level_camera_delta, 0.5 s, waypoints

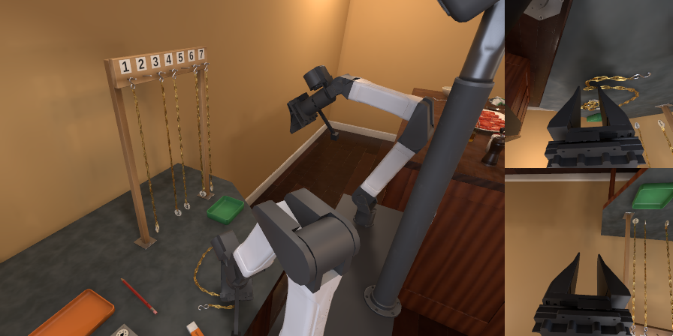R 174 390 978, -55 66 52, -64 7 -76, 32. L -17 697 492, -5 85 53, -100 0 -9, 31. Camera 1497, 2 50 87, 100 -4 0

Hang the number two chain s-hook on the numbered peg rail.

R500500500500500500500 L494481499496485497499
